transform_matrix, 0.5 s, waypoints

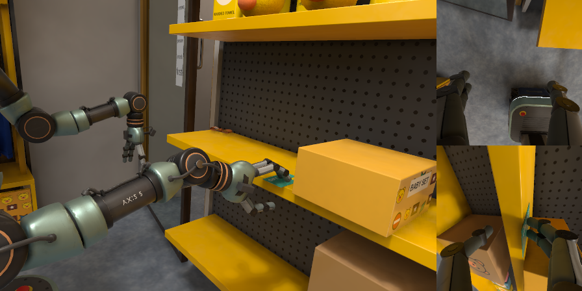R 614 -368 651, 92 -19 -34, 33 -7 94, 56, tips 0 -37 145, 12 37 147, -12 37 147. L 544 238 537, 0 0 -100, 0 -100 0, 126, tips 0 75 145, 12 -74 147, -12 -74 147. Camera 103 -757 924, 62 74 -27, 77 -63 7
right matrix: 0.207 0.328 0.922 0.614 0.978 -0.075 -0.193 -0.368 0.005 0.942 -0.337 0.651; gripper: 0.056; thumb: 0.000 -0.037 0.145; index: 0.012 0.037 0.147; middle: -0.012 0.037 0.147
left matrix: 1.000 0.001 -0.002 0.544 0.001 -1.000 0.001 0.238 -0.002 -0.001 -1.000 0.537; gripper: 0.126; thumb: 0.000 0.075 0.145; index: 0.012 -0.074 0.147; middle: -0.012 -0.074 0.147

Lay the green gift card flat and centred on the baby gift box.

right matrix: 0.207 0.330 0.921 0.597 0.978 -0.075 -0.193 -0.364 0.005 0.941 -0.338 0.659; gripper: 0.053; index: 0.012 0.034 0.146; middle: -0.012 0.034 0.147
left matrix: 1.000 0.001 -0.002 0.544 0.001 -1.000 0.001 0.237 -0.002 -0.001 -1.000 0.537
